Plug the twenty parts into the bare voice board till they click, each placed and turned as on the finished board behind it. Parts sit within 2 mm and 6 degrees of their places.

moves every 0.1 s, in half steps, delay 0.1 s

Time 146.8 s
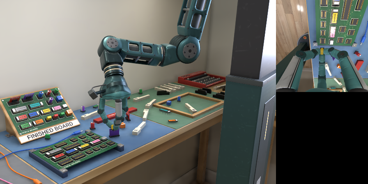C517 R482599481500600501469499595005t500488652i510506651m493504650e536541519

R438520434t500508496i492494496m507496496
R461524459i492494496
R483528483i492494496
R494528495i492494495
R500520500t500506497i494495496m505497497
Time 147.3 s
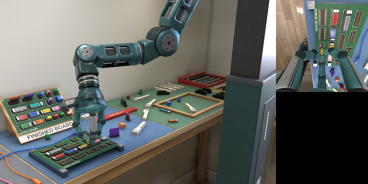C517 R471605469500600501469500595005t500488652i510506651m493504650e524535512

R500508500t500504498i495496497m504498498
Ri496496497
Ri495496497
Ri495496498
Ri495496498
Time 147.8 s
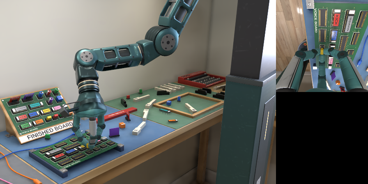C517 R470607469500600500469500595005t500488652i510506651m493504650e524535512

Ri495495497
Ri495495497
Ri495495497
Ri496495497
R500502500i496495497
R500506500494500505500i496495497
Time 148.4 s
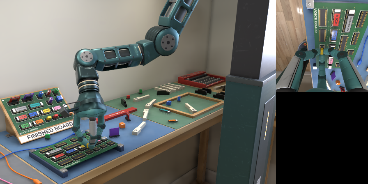C517 R470607469500600500469500595005t500488652i510506652m493504650e524535512

R500510503489500508500i496495497
R502512506i496495497
R502508503i496495497
R501506502i496495497
R500506500i496495497
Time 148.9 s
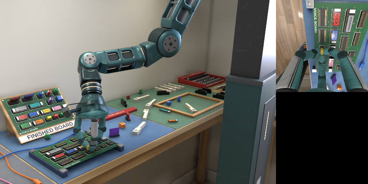C517 R471609469496600495469504595005t500488652i510506651m493504650e526537514

Ri495495497
Ri495495497
Ri496495497
R500500500i496495497
Rt500504498i497496498m503498498
